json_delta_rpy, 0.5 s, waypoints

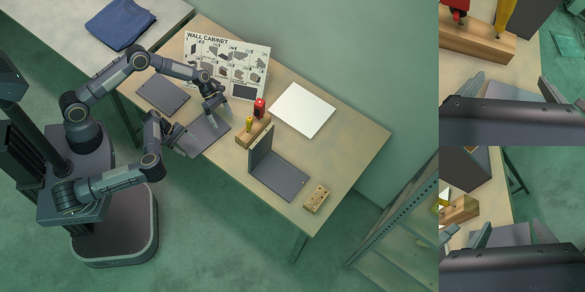R 518 87 100, 65 -32 -69, -72 -55 -42, 80. L 684 207 102, 37 -67 -64, -66 -68 32, 104. Base. Camera 646 -849 1924, 0 45 -89, 100 -9 -4

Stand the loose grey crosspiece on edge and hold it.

{"right": {"position": {"x": 6.8, "y": 2.3, "z": -46.6}, "rotation": {"roll": -0.1, "pitch": 0.1, "yaw": -0.5}}, "left": {"position": {"x": 4.6, "y": -2.2, "z": -47.6}, "rotation": {"roll": 0.1, "pitch": -0.2, "yaw": -0.4}}, "base": {"forward": -0.1, "left": 0.2, "turn_left": 0.0}}
